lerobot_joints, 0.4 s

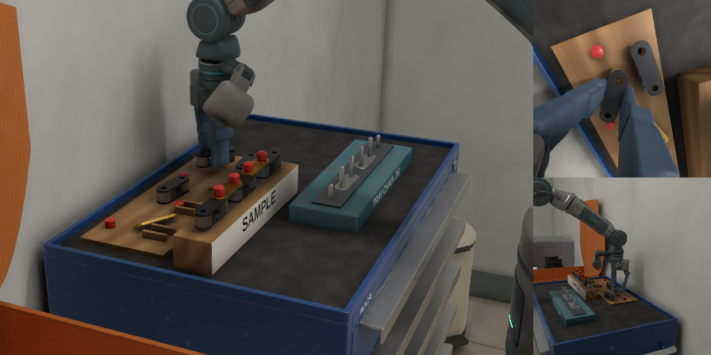R joints 9 47 77 0 56 -59, 686 -99 36, 0 0 -100, -77 64 0, 21. Torso joints 253. Base. Camera 177 1174 558, 29 -88 -38, -95 -32 1
{"j1.pos": 8.5, "j2.pos": 47.3, "j3.pos": 76.8, "j4.pos": -0.2, "j5.pos": 55.6, "j6.pos": -59.0, "grip.pos": 23, "t1.pos": 252.8, "forward.pos": 0.0, "left.pos": 0.0, "turn_left.pos": 0.0}

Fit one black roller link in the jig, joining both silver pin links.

{"j1.pos": 10.9, "j2.pos": 32.5, "j3.pos": 95.9, "j4.pos": -0.1, "j5.pos": 51.9, "j6.pos": -74.9, "grip.pos": 0, "t1.pos": 253.0, "forward.pos": 0.0, "left.pos": 0.0, "turn_left.pos": 0.0}
